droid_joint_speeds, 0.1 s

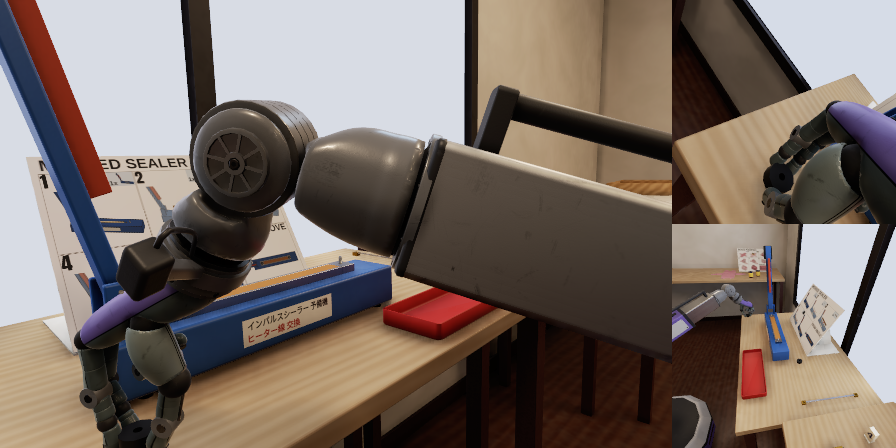R joints -40 108 152 -8 -72 12, 604 448 43, 0 -1 -100, 88 47 0, 19, tips 15 31 121, 23 65 123, 6 65 122, -8 29 64, -17 31 56. Torso joints 346. Base. Camera 275 528 236, 75 -65 -13, -66 -75 -4

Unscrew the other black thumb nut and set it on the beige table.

[-0.05, -0.10, 0.006, -0.13, 0.06, 0.19, 0.95, -0.010, -0.090, 0.030, 0.010, 0.040, 0.010, 0.000, 0.050, 0.020, 0.000, 0.000, 0.000, 0.000, 0.000, 0.000, 0.000, 0.000, 0.000, 0.00]
